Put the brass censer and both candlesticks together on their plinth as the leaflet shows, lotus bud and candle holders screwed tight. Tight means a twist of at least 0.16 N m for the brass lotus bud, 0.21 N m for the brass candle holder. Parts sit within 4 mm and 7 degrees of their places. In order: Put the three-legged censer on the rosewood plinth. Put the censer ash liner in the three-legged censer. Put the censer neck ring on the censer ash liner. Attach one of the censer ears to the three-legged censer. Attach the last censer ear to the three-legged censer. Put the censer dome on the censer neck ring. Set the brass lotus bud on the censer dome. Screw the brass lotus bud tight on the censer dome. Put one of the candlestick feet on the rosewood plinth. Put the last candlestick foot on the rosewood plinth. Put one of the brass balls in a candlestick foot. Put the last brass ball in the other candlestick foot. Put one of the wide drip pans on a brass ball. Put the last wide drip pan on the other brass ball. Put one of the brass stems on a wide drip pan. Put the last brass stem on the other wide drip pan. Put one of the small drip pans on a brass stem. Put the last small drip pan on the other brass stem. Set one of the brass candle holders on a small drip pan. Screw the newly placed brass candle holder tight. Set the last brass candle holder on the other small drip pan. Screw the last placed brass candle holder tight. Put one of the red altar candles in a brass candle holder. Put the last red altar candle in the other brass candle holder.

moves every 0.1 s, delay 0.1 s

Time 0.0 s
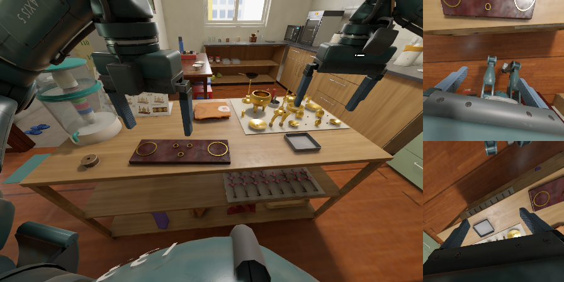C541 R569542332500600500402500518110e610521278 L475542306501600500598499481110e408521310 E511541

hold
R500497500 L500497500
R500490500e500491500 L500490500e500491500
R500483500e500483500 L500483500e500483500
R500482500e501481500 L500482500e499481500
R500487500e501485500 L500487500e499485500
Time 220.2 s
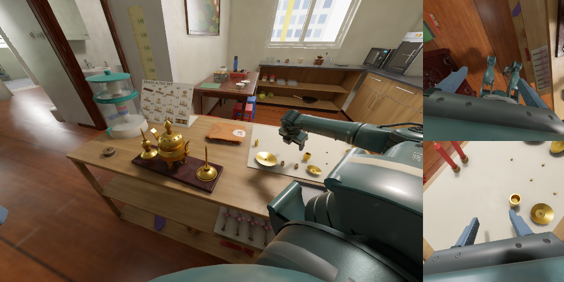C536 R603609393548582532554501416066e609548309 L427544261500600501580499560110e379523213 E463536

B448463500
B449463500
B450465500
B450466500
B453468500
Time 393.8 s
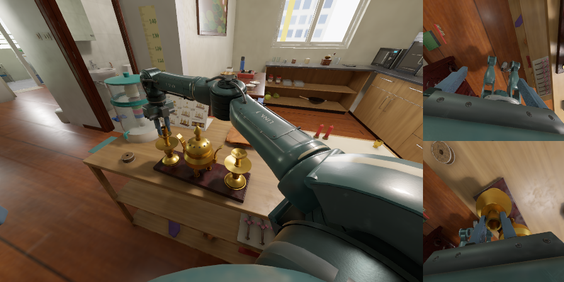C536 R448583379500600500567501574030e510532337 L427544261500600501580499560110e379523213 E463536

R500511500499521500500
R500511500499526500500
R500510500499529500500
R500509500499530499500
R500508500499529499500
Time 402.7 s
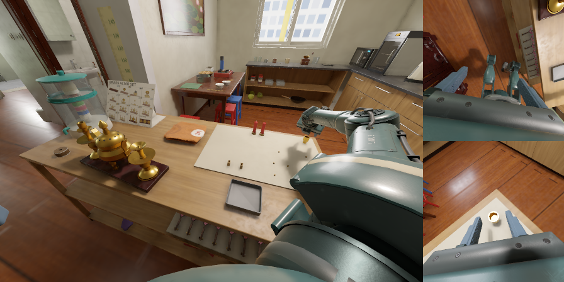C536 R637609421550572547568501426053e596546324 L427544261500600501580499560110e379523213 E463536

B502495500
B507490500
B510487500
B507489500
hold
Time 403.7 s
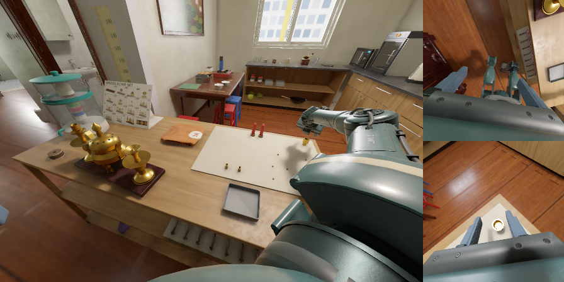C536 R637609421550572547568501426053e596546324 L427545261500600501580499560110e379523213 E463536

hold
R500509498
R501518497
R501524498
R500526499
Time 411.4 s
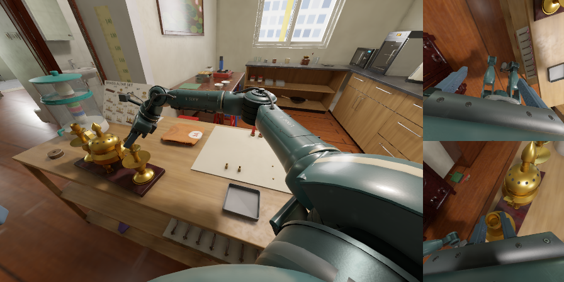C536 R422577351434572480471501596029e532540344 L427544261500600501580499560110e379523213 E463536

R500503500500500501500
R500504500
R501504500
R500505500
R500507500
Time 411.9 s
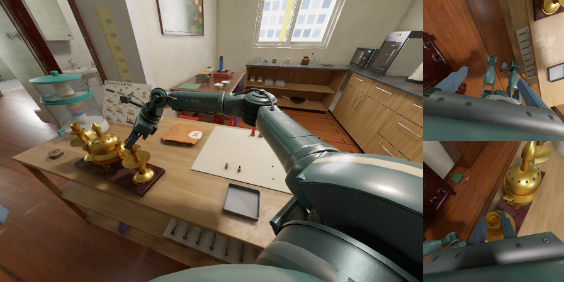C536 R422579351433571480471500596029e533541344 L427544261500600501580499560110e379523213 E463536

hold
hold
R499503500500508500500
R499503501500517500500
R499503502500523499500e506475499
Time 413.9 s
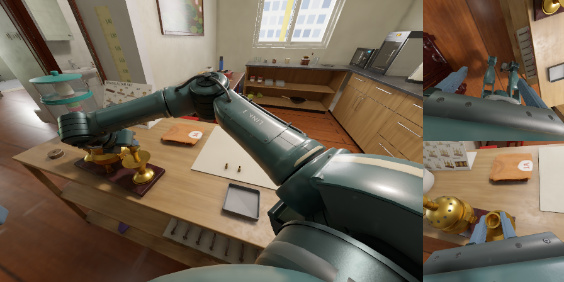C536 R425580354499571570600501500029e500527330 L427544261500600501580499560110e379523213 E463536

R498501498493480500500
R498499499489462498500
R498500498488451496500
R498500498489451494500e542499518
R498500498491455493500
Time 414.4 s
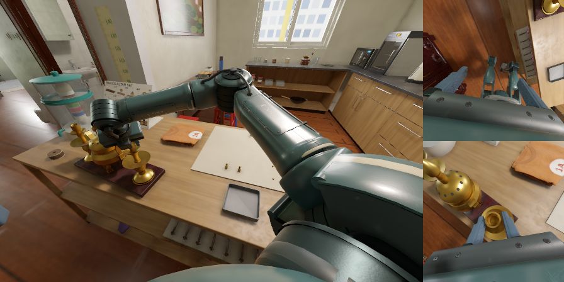C536 R424581353469582548584500555037e513526337 L427545261500600501580499560110e379523212 E463536

R498499498492458492500
R499501497494458491500
R500501498496458490500
R501501498498456489500
R501501498499454488500
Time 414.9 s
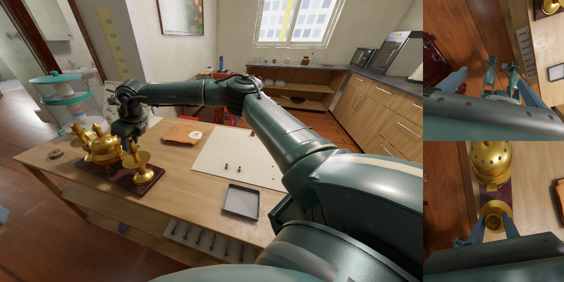C536 R424581352463593507517500599037e520531341 L427545261500600501580499560110e379523213 E463536

R501501498502451487500
R501500498505448487500
R502500499507446488500
R502500500509445490500
R501501501510450492500e476493482
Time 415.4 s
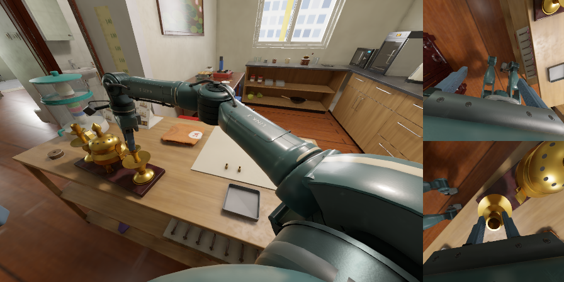C536 R424581351490599489428500569037e503533333 L427545261500600501580499560110e379523213 E463536

R501500502510460495500
R501499502507473497500
R500500501503488499500
hold
hold
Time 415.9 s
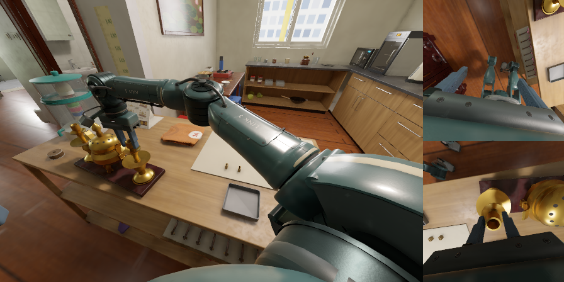C536 R425581352500600499403500523037e496531328 L427544261500600501580499560110e379523213 E463536

hold
R500500500500513500487
R501501500500528500500
R501501500500542500500
R500501500500552499500
R500502500500556499500
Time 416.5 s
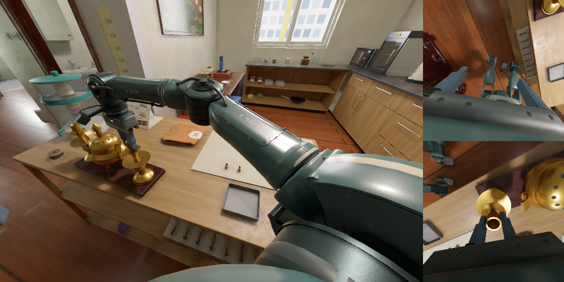C536 R425581352500600499419500558030e497530328 L427545261500600501580499560110e379523213 E463536

R500502500500556500500
R500502500500556500500
R500502500500557500500
R500502500500557500500
R500502500500557500500
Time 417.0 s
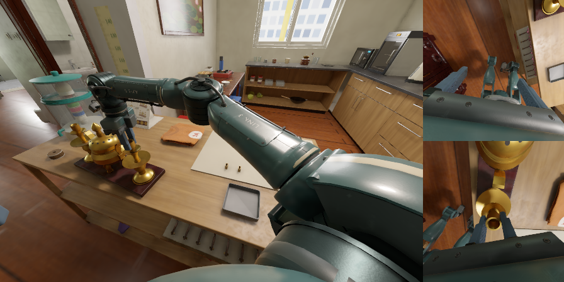C536 R425581352500600499513501599030e496530328 L427545261500600501580499560110e379523213 E463536

R500502500500557500500
R500502499500556500500
R500502499500557500500
R500502499500557500500
R500502499500556500500
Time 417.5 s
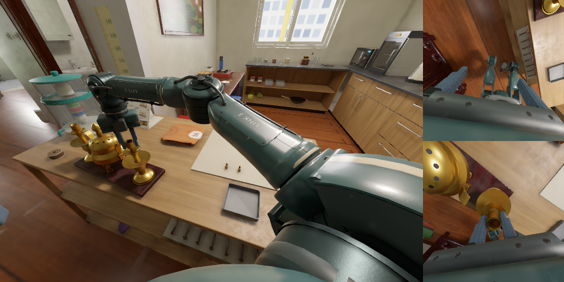C536 R425581352500600500594500534030e496529328 L427545261500600501580499560110e379523213 E463536

R500502499500556500500
R500502500500557500500
R499502500500555500500
R499502499500545500500e498496498
R499502499500531500514
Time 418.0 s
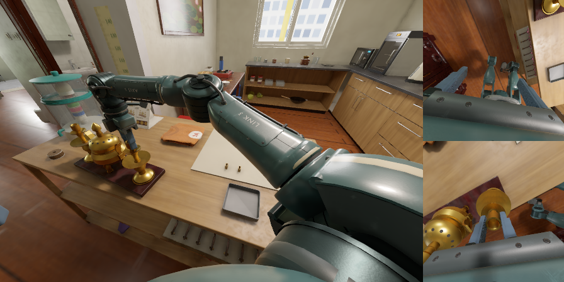C536 R425581352500600500574500433030e496528327 L427544261500600501580499560110e379523213 E463536

R499501499500505500507
R500500500500479500500
R501498501500460500500
R500499500500449500500
R499500500500444500500
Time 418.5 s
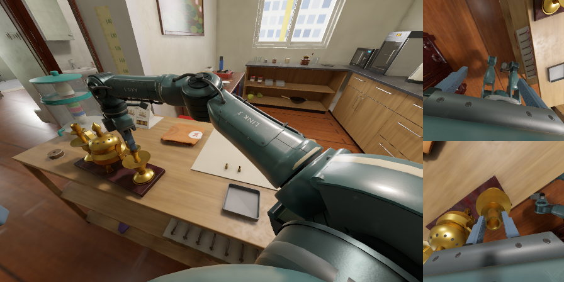C536 R425581352500600500579500439037e496527327 L427545261500600501580499560110e379523213 E463536

R500500500500443500500
R500500500500443500500
R500500501500443500500
R500500500500444500500
R500500500500444500500
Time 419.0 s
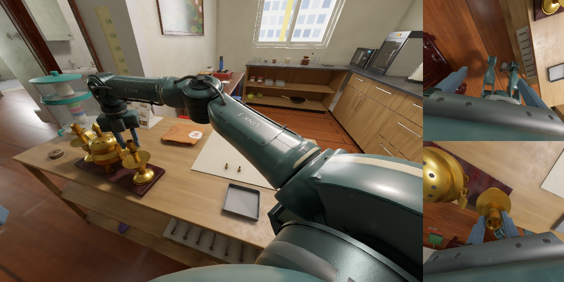C536 R425581352500600500591500541037e496529327 L427545261500600501580499560110e379523213 E463536

R500500500500443500500
R500500500500443500500
R500500500500444500500
R500500500500444500500
R500500500500443500500
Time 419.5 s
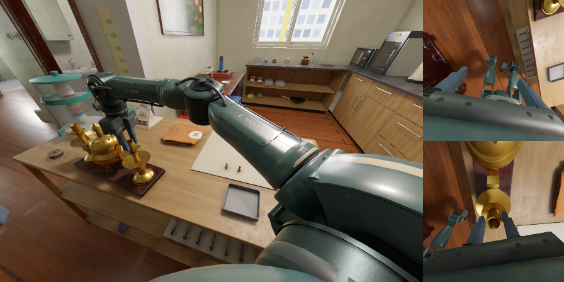C536 R425581352500600500506500600037e496530328 L427545261500600501580499560110e379523213 E463536

R500500500500443500500
R500500500500444500500
R500500500500446500500
R500501500500454500500
R500501500500466500500
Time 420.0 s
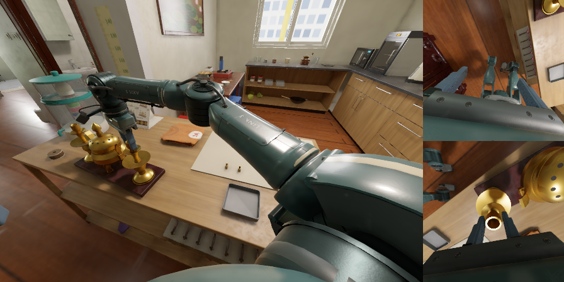C536 R425581352500600500415500553037e496531328 L427545261500600501580499560110e379523213 E463536

R500500500500482500500
hold
hold
R500500500500513500487
R500501500500528500500
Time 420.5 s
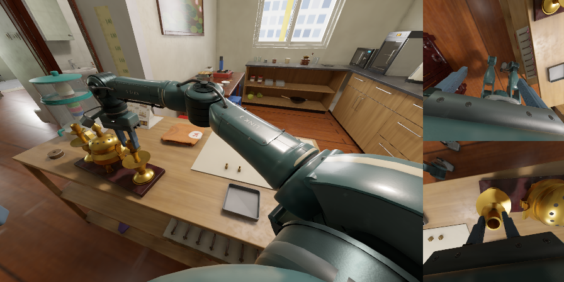C536 R425581352500600500403500523037e496532328 L427545261500600501580499560110e379523213 E463536

R500501500500542500500
R500501500500552500500e499496499
R500501500500555500500
R500502500500556500500
R500502500500557500500
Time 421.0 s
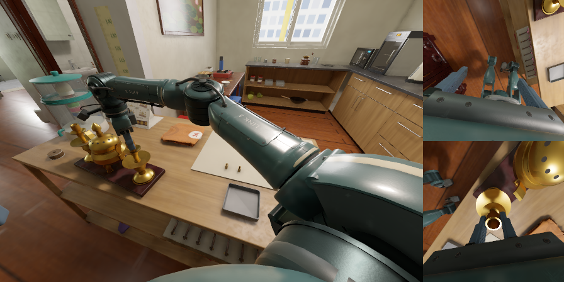C536 R425582352500600500450500586030e496530328 L427545261500600501580499560110e379523213 E463536

R500502500500557500500
R500502500500556500500
R500502500500557500500
R500502500500557500500
R500502500500557500500
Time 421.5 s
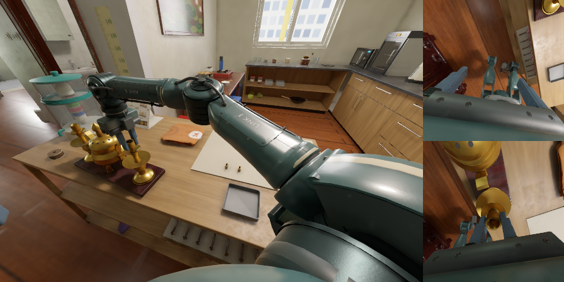C536 R425582352500600500554500584030e496530328 L427545261500600501580499560110e379523213 E463536

R500502500500556500500
R500502500500557500500
R500501500500557500500
R500501500500556500500e500496499
R500501500500557500500
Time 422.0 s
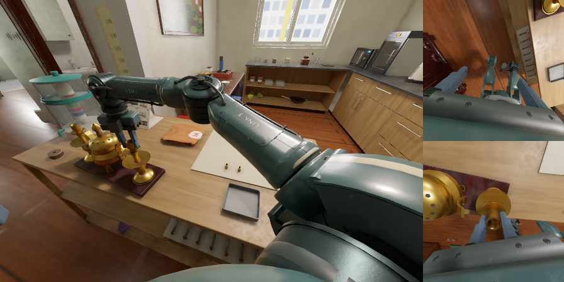C536 R425582352500600499600500491030e496529328 L427545261500600501580499560110e379523213 E463536

R500501500500555500500
R500501500500545500500
R500501500500532500515
R500500500500506500507
R500499500500479500500
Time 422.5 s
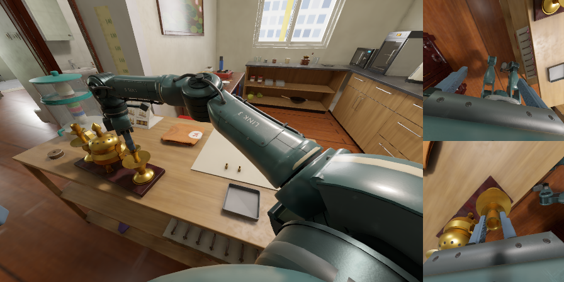C536 R425582352500600499555500417030e496527327 L427544261500600501580499560110e379523213 E463536

R500499500500460500500
R500500500500448500500
R500500501500444500500
R500499501500444500500
R500500500500444500500
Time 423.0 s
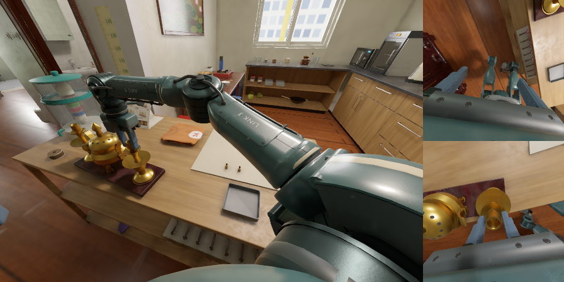C536 R425582352500600499597500477037e496528327 L427544261500600501580499560110e379523213 E463536

R500500499500443500500
R500500500500443500500
R500500500500444500500
R500500500500443500500
R500500500500443500500
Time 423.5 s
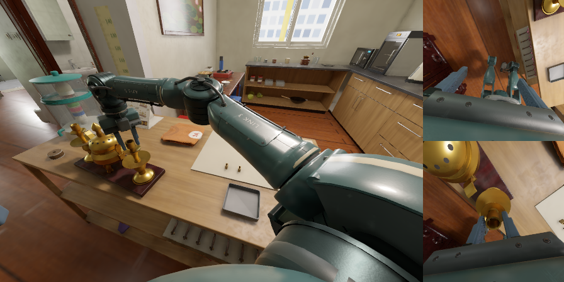C536 R425581352500600499566500575037e496530328 L427544261500600501580499560110e379523213 E463536

R500500500500444500500
R500500500500444500500
R500500500500443500500
R500500500499444500500
R500500500499444500500
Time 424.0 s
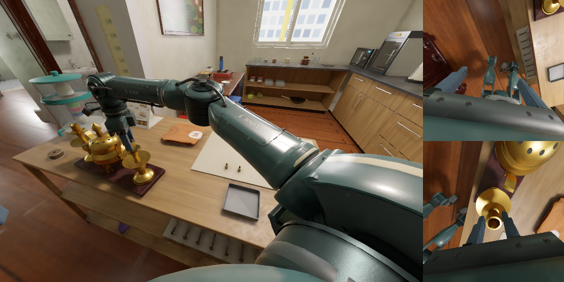C536 R425581352500600500463500593037e496531328 L427545261500600501580499560110e379523213 E463536

R499501500500445500500
R500501500500454500500
R500500500500466500500
R500500500500482500500
R500500500500494500500
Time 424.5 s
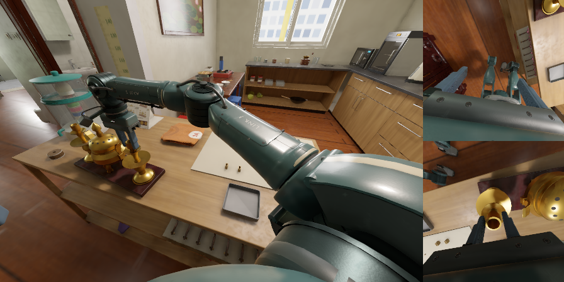C536 R425582352500600500404500528037e496532328 L427545261500600501580499560110e379523213 E463536

hold
hold
R500500500500513500487
R500501500500528500500e500496499
R500501500500542500500
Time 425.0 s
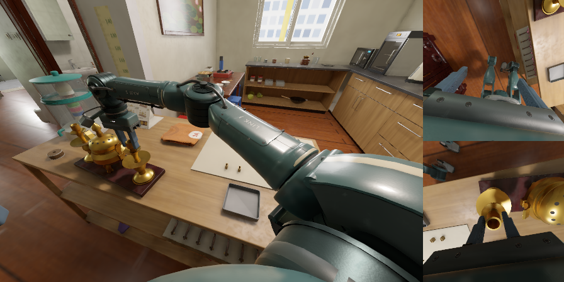C536 R425582352500600500405500531033e496532328 L427545261500600501580499560110e379523213 E463536

R500501500500552500500
R500501500500556500500
R500501500500556500500
R500502500500556500500
R500502500500556500500
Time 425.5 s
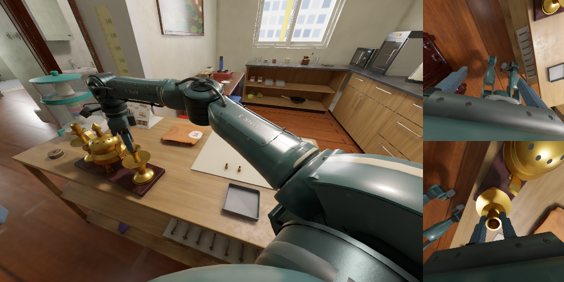C536 R425582352500600499471501596029e496530328 L427544261500600501580499560110e379523213 E463536

R500502500500557500500
R500502500500557500500
R500502500500557500500
R500502500500556500500
R500501500500557500500
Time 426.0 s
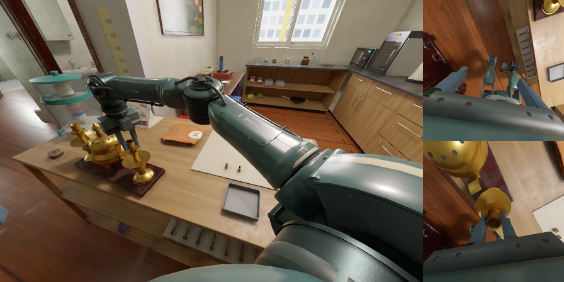C536 R425582352500600499571500571029e496529328 L427544261500600501580499560110e379523213 E463536

R500501500500557500500
R500501499500557500500
R500501499500557500500
R500501500500556500500
R500501500500554500500e498494498
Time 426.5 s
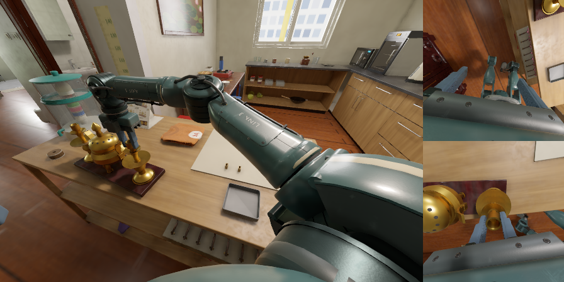C536 R425582352500600500595500469029e496528328 L427544261500600501580499560110e379523213 E463536

R500501500500546500500
R499501500500532500515
R500500500500505500507
R500499500500479500500
R500499500500460500500
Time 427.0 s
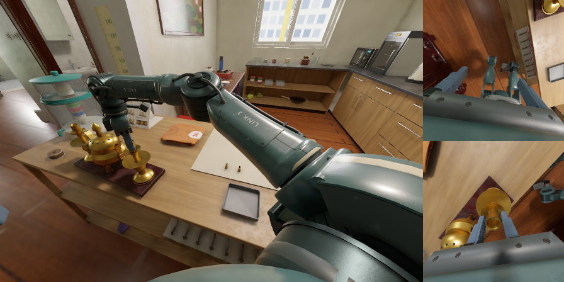C536 R425582352500600500558500418037e496527327 L427544261500600501580499560110e379523213 E463536

R500499500500449500500
R500500500500444500500
R500500500500443500500
R500500500500444500500
R500500501500443500500
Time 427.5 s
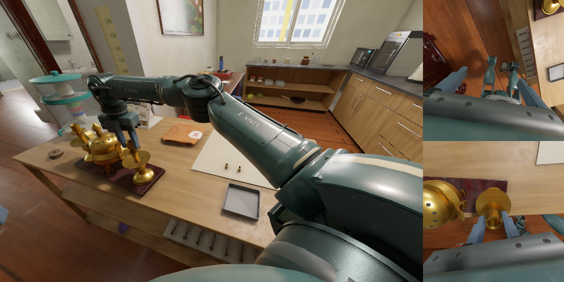C536 R425582351500600499600500498036e496528327 L427544261500600501580499560110e379523213 E463536

R500500501500444500500
R500500500500443500500
R500500500500443500500
R500500500500443500500
R499500500500443500500
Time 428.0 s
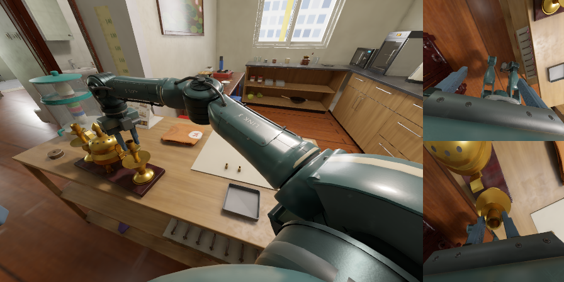C536 R425582352500600500548500588036e496530328 L427544261500600501580499560110e379523213 E463536

R500500500500444500500
R500500499500443500500
R500500500500443500500
R500500500500443500500
R500500500500445500500
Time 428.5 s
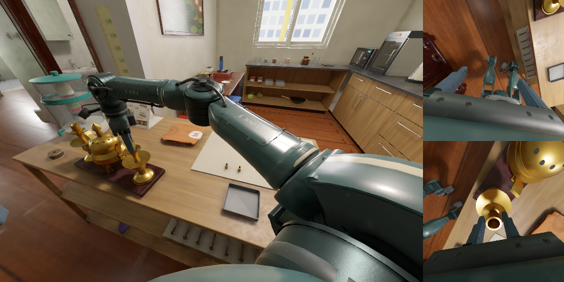C536 R425582352500600500444500583036e496531328 L427544261500600501580499560110e379523213 E463536

R500500500500455500500
R500501500500467500500
R500501500500481500500
hold
hold
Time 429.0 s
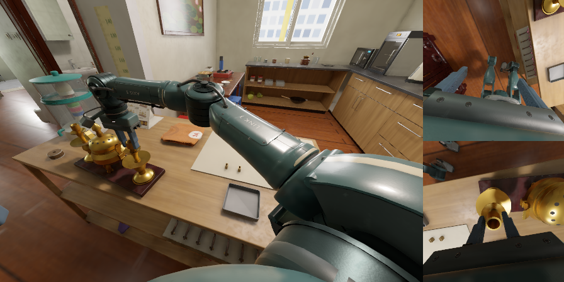C536 R425582352500600500403500523036e497532329 L427544261500600501580499560110e379523213 E463536

R500500500500514500488
R500500500500529500500
R500501500500541500500
R500501500500551500500
R500501500500556500500
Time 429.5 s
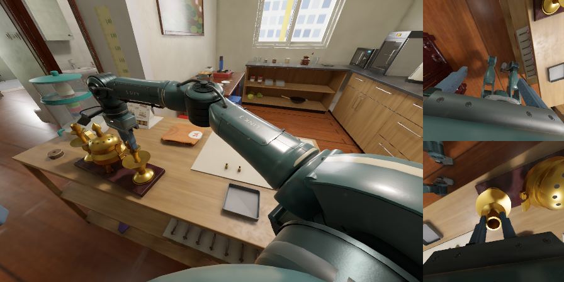C536 R425582352500600500419500558029e496531328 L427544261500600501580499560110e379523213 E463536

R500502500500557500495e499496499
R500502500500557500500
R500502500500556500500
R500502500500556500500
R500502500500557500500
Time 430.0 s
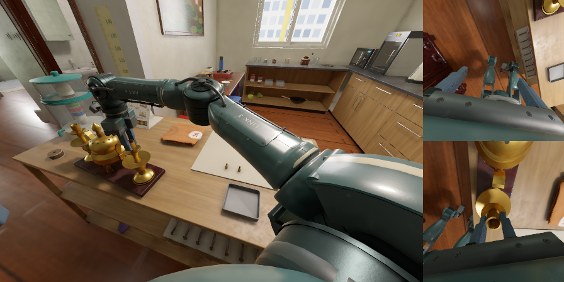C536 R425582352500600500513500599029e496530328 L427545261500600501580499560110e379523213 E463536

R500502500500557500500
R500502500500556500500
R500502500500556500500
R500502500500557500500
R500502500500557500500
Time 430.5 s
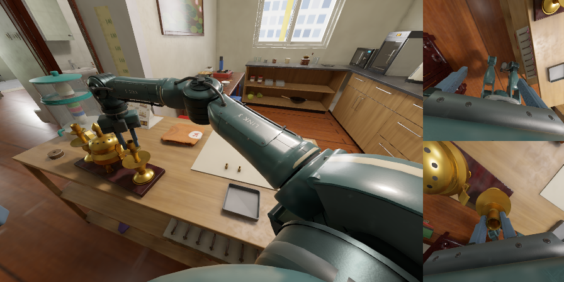C536 R425582352500600499594500534029e496529328 L427545261500600501580499560110e379523213 E463536

R500502500500556500500
R500501500500556500500
R500501500500555500500
R500501500500546500500
R500501500500532500515e499496499
